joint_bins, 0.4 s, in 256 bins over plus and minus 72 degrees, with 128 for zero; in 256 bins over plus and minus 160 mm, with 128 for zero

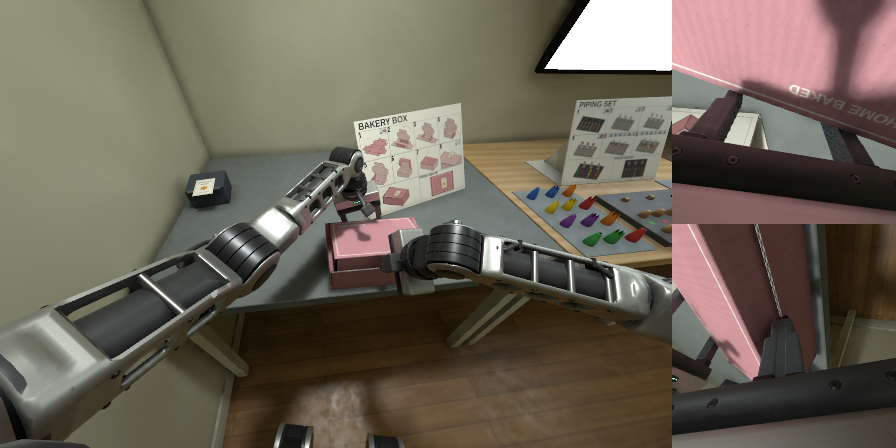R joints 57 42 -78 124 40 -75 -23, 417 -80 885, 45 24 -86, -85 -18 -50, 0. L joints 58 -10 -32 43 31 -83 40, 590 -26 855, 14 -25 -96, -17 95 -27, 80. Torso joints 421. Base. Camera 121 8 1297, 71 7 -70, 9 -100 0

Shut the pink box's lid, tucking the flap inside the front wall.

130 129 129 132 131 125 128 0 128 128 128 128 128 128 128 185 128 128 128 128
